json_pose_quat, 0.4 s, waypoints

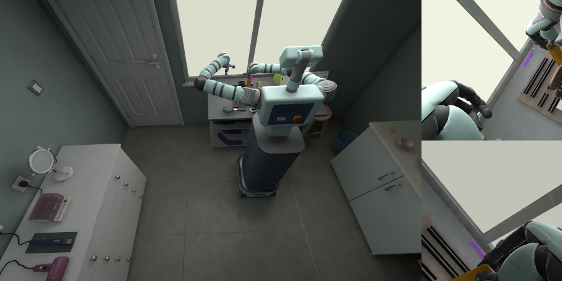R 578 120 1004, 12 -6 -99, 99 3 12, 0, tips 12 32 104, 17 43 105, 4 44 105. L 474 329 1123, 0 0 -100, -97 26 0, 18, tips 14 -18 90, 14 -61 92, 5 -37 62. Base. Camera -789 454 1996, 57 2 -82, -2 -100 -4
{"right": {"position": [0.578, 0.120, 1.004], "rotation": [0.067, 0.697, 0.714, 0.020], "gripper": 0.000, "thumb": [0.012, 0.032, 0.104], "index": [0.017, 0.043, 0.105], "middle": [0.004, 0.044, 0.105]}, "left": {"position": [0.474, 0.329, 1.123], "rotation": [0.000, 0.608, -0.794, 0.000], "gripper": 0.018, "thumb": [0.014, -0.018, 0.090], "index": [0.014, -0.061, 0.092], "middle": [0.005, -0.037, 0.062]}, "base": [0.000, 0.000, 0.000]}

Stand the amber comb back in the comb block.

{"right": {"position": [0.578, 0.120, 0.986], "thumb": [0.015, 0.041, 0.101], "index": [0.017, 0.034, 0.101], "middle": [0.004, 0.042, 0.103]}, "left": {"gripper": 0.019, "thumb": [0.014, -0.018, 0.091], "middle": [0.005, -0.038, 0.061]}}
